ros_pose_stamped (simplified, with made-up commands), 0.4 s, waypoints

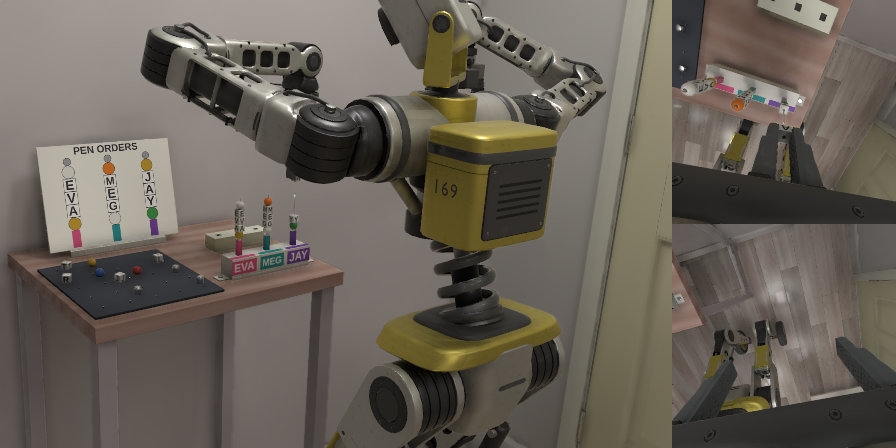R 278 -275 271, 0 0 -100, 0 -100 0, 110. L 375 32 180, 0 0 -100, 13 -99 0, 13. Base. Camera -796 860 501, 75 -60 -28, -61 -79 6
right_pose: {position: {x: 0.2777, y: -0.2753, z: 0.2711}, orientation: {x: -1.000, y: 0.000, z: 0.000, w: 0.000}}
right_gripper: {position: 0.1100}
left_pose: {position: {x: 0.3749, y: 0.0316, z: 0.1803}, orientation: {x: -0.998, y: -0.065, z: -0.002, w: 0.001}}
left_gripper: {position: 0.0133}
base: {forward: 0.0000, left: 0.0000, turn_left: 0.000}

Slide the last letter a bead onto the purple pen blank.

left_pose: {position: {x: 0.3750, y: 0.0317, z: 0.1615}, orientation: {x: -0.998, y: -0.064, z: -0.002, w: 0.001}}
left_gripper: {position: 0.0000}
